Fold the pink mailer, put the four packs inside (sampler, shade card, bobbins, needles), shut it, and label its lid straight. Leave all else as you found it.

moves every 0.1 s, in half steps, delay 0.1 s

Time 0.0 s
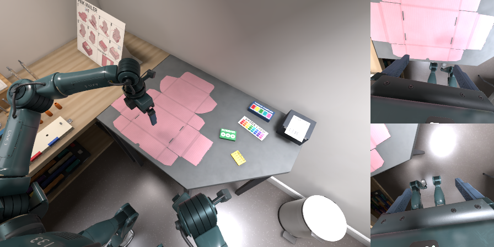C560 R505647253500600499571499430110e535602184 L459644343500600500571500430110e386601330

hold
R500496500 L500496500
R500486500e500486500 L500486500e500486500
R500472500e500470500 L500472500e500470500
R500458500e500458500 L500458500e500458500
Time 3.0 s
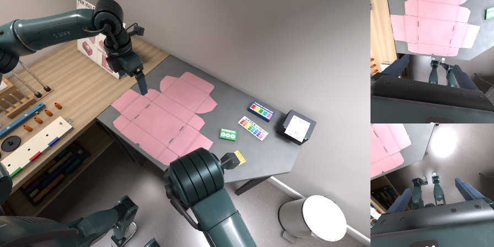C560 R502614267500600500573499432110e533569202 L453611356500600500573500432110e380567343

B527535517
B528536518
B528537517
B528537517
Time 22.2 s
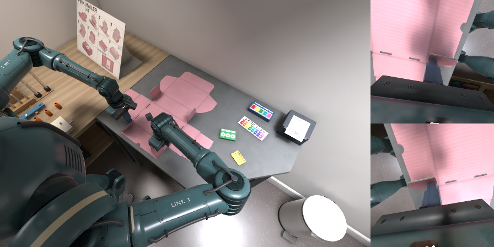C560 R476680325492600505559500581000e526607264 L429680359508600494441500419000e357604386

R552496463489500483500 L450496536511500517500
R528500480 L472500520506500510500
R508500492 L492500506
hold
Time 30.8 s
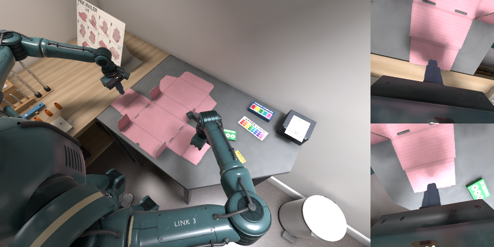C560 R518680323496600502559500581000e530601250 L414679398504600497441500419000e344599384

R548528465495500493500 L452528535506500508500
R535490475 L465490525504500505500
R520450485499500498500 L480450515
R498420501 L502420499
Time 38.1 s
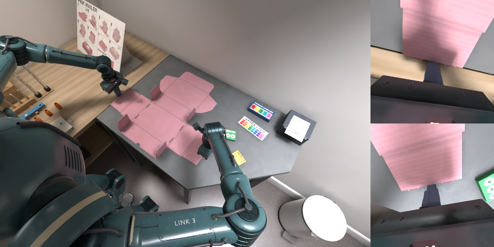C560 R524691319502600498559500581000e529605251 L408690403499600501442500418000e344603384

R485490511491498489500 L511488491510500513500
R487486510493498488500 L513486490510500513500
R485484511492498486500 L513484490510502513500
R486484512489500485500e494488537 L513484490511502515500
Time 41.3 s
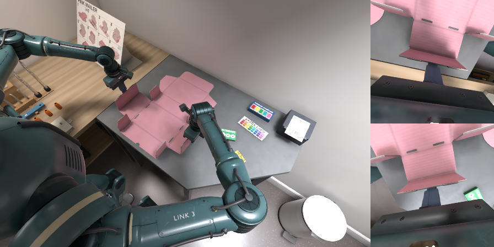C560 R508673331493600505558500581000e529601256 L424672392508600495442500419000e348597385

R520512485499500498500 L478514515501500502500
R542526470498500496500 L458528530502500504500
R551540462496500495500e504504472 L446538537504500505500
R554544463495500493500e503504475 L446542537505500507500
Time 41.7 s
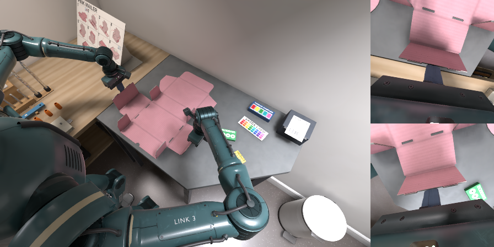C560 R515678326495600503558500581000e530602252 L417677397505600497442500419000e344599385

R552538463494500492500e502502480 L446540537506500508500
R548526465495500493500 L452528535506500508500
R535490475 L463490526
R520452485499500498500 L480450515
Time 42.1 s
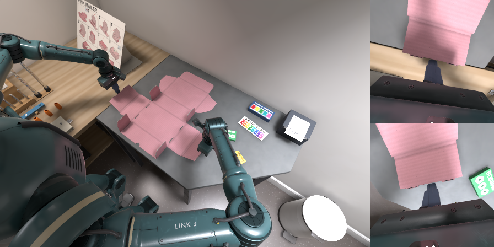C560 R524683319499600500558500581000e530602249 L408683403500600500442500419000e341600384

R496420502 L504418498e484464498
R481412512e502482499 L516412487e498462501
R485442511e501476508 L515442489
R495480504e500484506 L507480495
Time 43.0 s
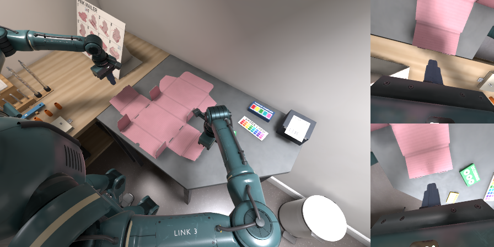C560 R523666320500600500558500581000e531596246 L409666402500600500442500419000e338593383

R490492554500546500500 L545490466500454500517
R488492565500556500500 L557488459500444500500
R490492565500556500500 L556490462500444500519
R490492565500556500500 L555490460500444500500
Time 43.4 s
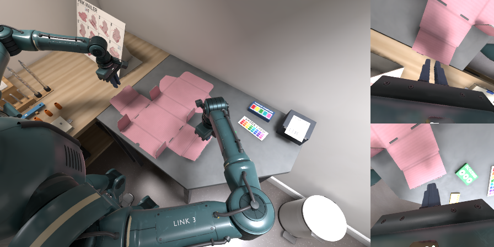C560 R521665329500600500577500563000e530596255 L416664397500600500465500406016e344593385

R488492565500558500500 L555490460499442498509
R488494565500556500500 L555490460499442498500e548492506
R490494565502556499500 L555492460500444500512
R493498566506554498500e477498555 L559496458500444500500
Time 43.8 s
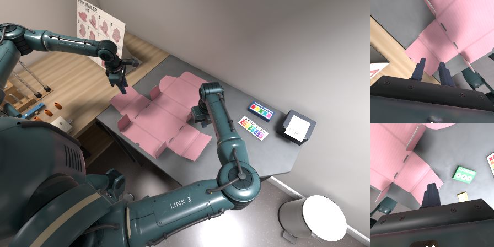C560 R518664345499600500598501521000e525597272 L430662387500600501512501401039e357592387

R494504570512552497500e478498550 L560502458497442499521
R496506573519550494500 L565510454497442499500
R498510574527548491500 L568518450500444500526
R501514575532546489500 L570524449500444500500
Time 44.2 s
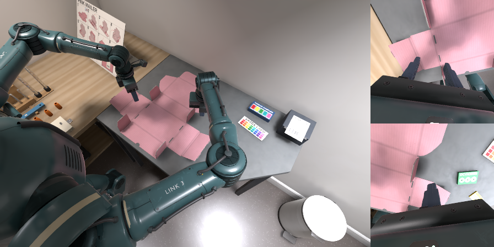C560 R517664358503600507599498488000e521597279 L441662380500600500546500411064e368593386

R503518575532546489500 L565528454499444498517
R502520573532546489500 L553542461499454498500
R500526567530544490500 L542560470500466500500e547528483
R492548544521530493500 L525582483502482499500e534540484
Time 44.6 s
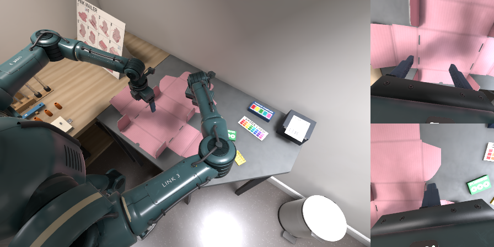C560 R517668375518594528587498451000e516602287 L455671369500600500578500438090e385600382

R485570521511516495500 L510596494e520550485
R487554505 L502584499e511542489
L501558502500500500500
L500540500
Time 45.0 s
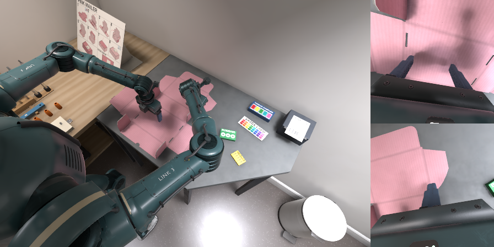C560 R515679380524591533581500442000e513607290 L458688367500600500581500442090e389608380

R502500499 L500532500
L498530501500500500500
hold
hold
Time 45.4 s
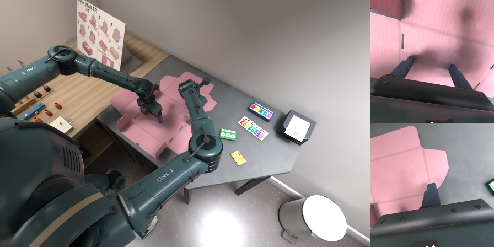C560 R514678379524591533581500442000e513607290 L458690367500600501581500442089e389609379

R501502502
R500502500
R495502493 L498532501
R489502485
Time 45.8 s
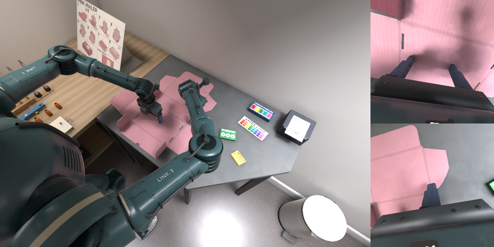C560 R514679379524591533581500442000e513607289 L458690367500600500581500442089e389609379

R487494479
R485488478
R482480477
R475480471e518478480
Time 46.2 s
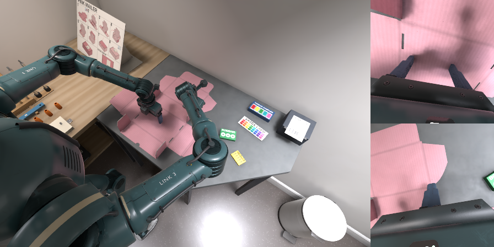C560 R511676375524591534581500442000e517605285 L458690367500600500581500442089e389609379

R471484462
R465490456
R460498451
R458506450
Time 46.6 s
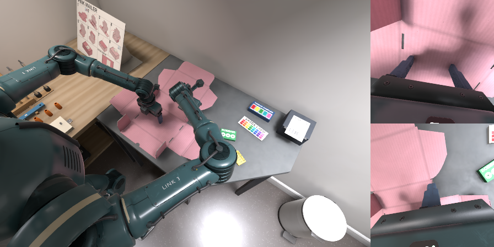C560 R506669369525590535581500442000e520601281 L458690367500600500581500442089e389609379

R458516450
R460524451
R462532455e504506490
R466538460
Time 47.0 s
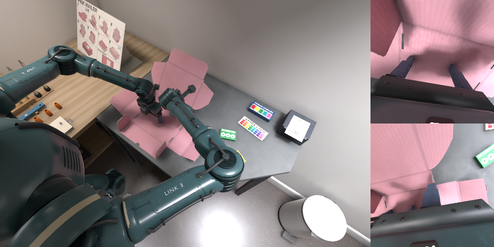C560 R498668359525590535581500442000e522601277 L458690367500600501581500442089e389609379

R479534476
hold
hold
hold
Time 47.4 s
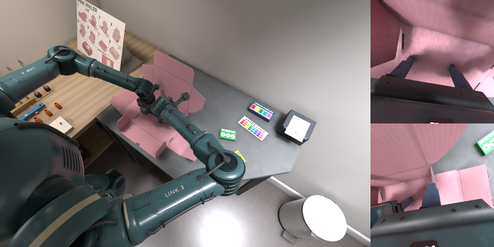C560 R493671353524591534581500442000e523602276 L458690367500600501581500442089e389609379

R515510515
R524502527
R533498534
R537500537
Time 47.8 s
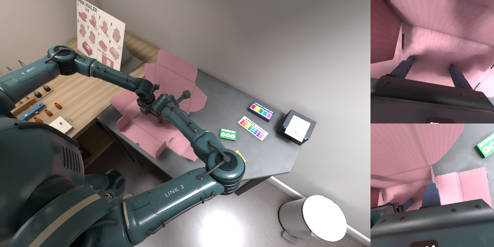C560 R495669357524591534581500442000e522601277 L458690367500600501581500442089e389609379

R538504539
R535508542
R534512540
R530512535499500503500e489500520
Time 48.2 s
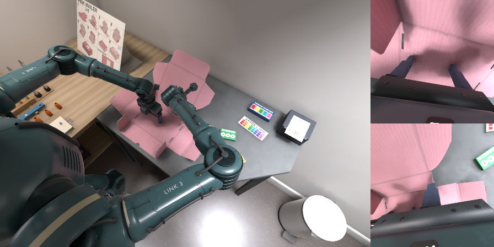C560 R502667363524591534581500442000e521601279 L458690367500600501581500442089e389609379

R516492517492500508500
R497470493485500511500
R470474458483500511500
R449494428483500511500
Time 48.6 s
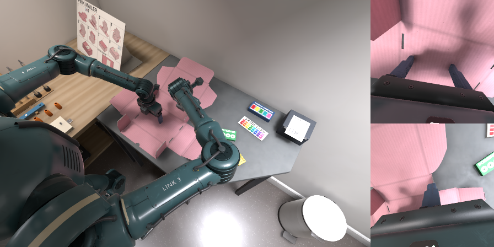C560 R503664365519594527581500442000e521598280 L458690367500600500581500442089e389609379

R440506412483500511500e517494469
R439508410484500513500e516494470
R441508410483500511500e514500471
R439508410483500511500e514502471
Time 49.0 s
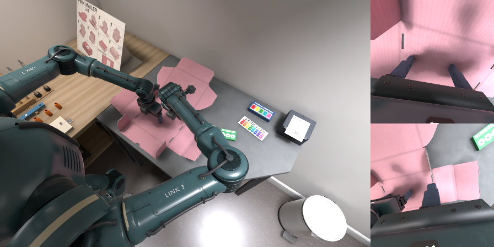C560 R492664349512598518581500442000e523597275 L458690367500600500581500442089e389609379

R438508409484500513500e511500474
R439506410483500511500e510504476
R439510410485500511500e507508480
R442516411487500510500
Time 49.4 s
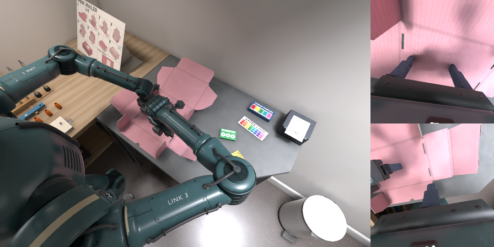C560 R477665327504600505582500442000e526598268 L458690367500600500581500442089e389609379

R448526416492500506500
R454540426
R467562457
R484574492
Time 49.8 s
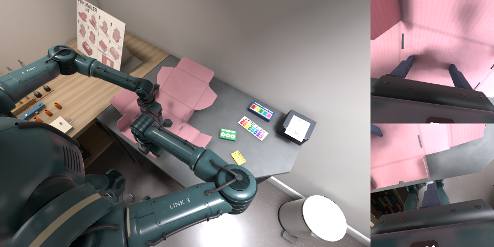C560 R466671309501600501582500442000e526604266 L458690367500600500581500442089e389609379

R502552514
R514518524
R518494527
R519482529e501480508
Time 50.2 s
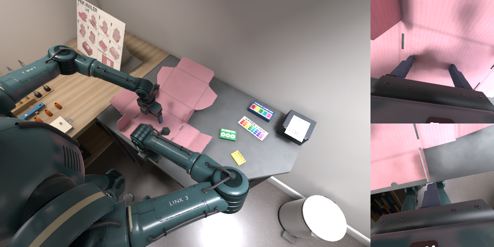C560 R466679312500600501582500442000e525607267 L458690367500600500581500442089e389609379

R521474535
R528470541
R532472547500502500500
R535478553 L495532498
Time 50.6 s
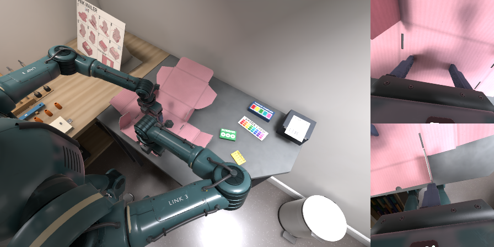C560 R470673317500600500582500442000e525603269 L458690368500600501582500443090e389609379

R537488558
R538498560
R538510560
R534522557
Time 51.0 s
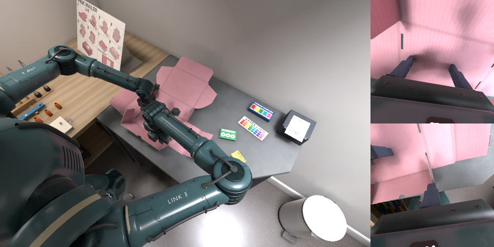C560 R475669327500600500581500442000e525601271 L458690368501600501582500443090e389609379

R533528553e489506522
R530532546e491504519
R519526529e494508511
hold
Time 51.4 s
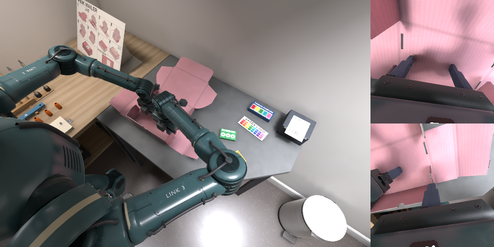C560 R483672339501600500581500442000e522601276 L458690368500600501582500443090e389609379

hold
hold
L494488500498500501500
L493446505500498500484
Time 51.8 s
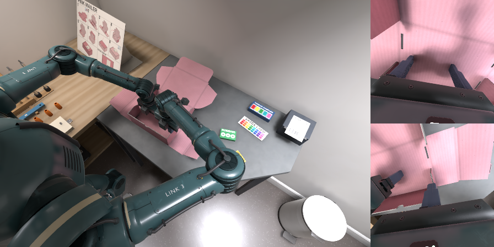C560 R483672339501600501581500442000e522601276 L458689367500600500582500443090e389609380

L497416514513498490500e473446520
L494418518525498483466e467440520
L487434527534500477500
L485448532539500473476
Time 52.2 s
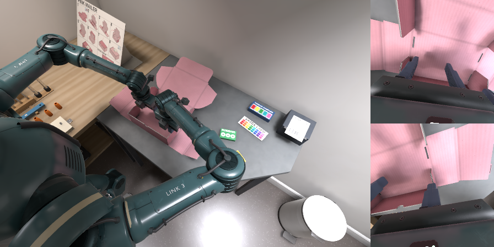C560 R483672339501600500581500442000e522601276 L456673371511598516583500444059e382598384

L478464531542500472500
R498510496 L475478528542500472500
L468490528542500472500
L467500529542500472500
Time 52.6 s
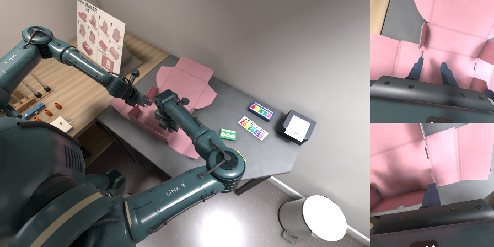C560 R483672339501600500581500442000e522601276 L452667377528587542583500444044e374596385

L470510527541500472500e466530501
L478518524537500474500e478534498
L490534524524500484500e494534496
L503550523
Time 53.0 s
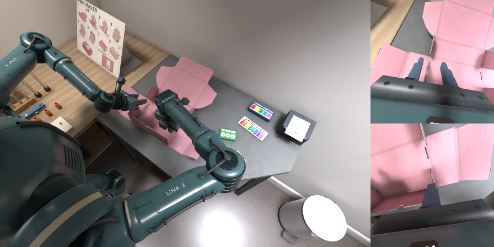C560 R483672339501600501581500442000e522601276 L446671382543565563583500444044e367603386

L512558523
L512558519
L506550510
L502538504e508518494
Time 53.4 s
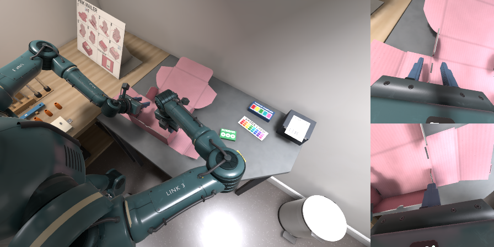C560 R483673339501600500581500442000e522602276 L448682387543564564583500444044e368609384

L497532497e507510497
L497528499
hold
hold
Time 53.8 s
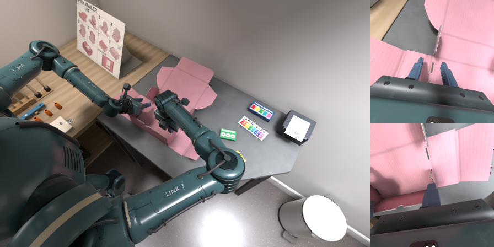C560 R483673339501600501581500442000e522601276 L448683386542566562583499444044e369608384

R504474505 L498524501506500498500
R511444515499498503514
R530446542497498503500
R547472563495498504527
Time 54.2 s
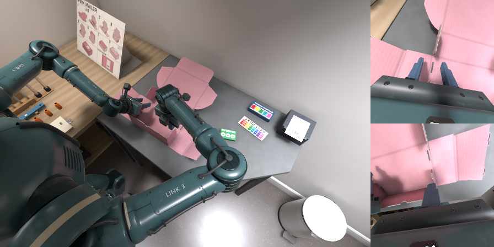C560 R485665341500600500582500442002e523599276 L448683386543566562583499444044e369608385

R558488578495498504500
R561492581495498504525e469494550
R561494579494498502500e460494560
R556496572496498502500e457498559
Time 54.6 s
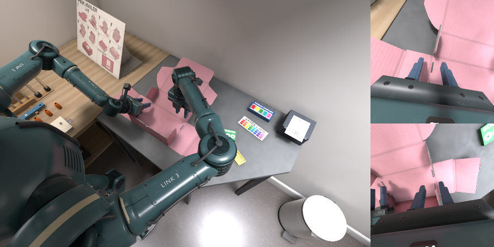C560 R498662359497600495582500443040e515597288 L448683386543566562583499444044e369608384

R536498550
R516498524500500500500
R505502507
hold
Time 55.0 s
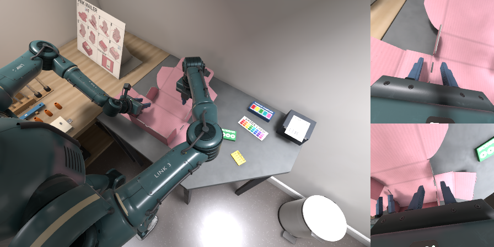C560 R503661365496600494583500444040e511598293 L448683386543566561583499444044e369608385

hold
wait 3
R503502503
R504504505
hold
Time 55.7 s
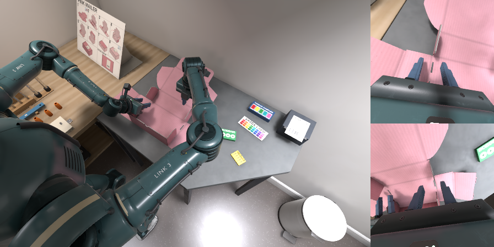C560 R503662365496600495583500444040e511598293 L448683386543566561583499444044e369608385

hold
R501502502
hold
R504512505496500502500
R510532513495500504500
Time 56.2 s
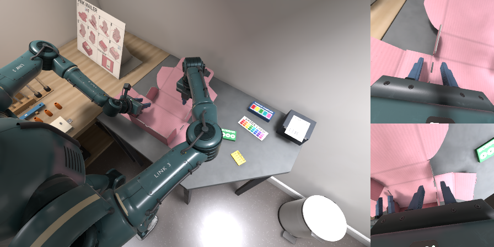C560 R503662365496600495583500444040e510598294 L448683386543566561582499443044e369608385

R508548514495500504492
R503554507
R501554502498500501484
R499556498
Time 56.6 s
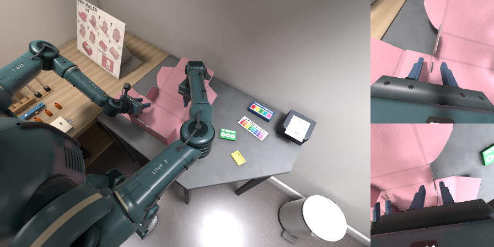C560 R504672367494599492583500444028e506604297 L448683386543566561582499443044e369608385

R499544498
R500524500
hold
hold
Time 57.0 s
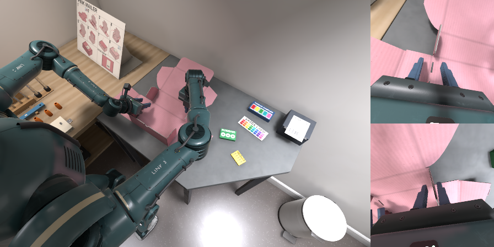C560 R504678366494599491583500444024e505607298 L448683386543566561582499443044e369608385

hold
R501502502500500500476
hold
hold
hold
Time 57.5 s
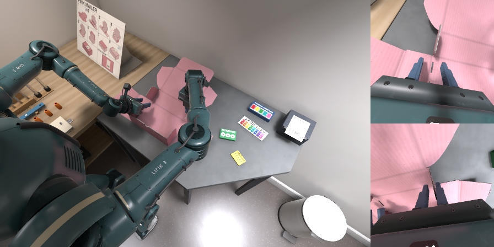C560 R504679366494599492583500444009e506607297 L448683386543566561582499443044e369608385

hold
hold
hold
hold
R496500500512498493500
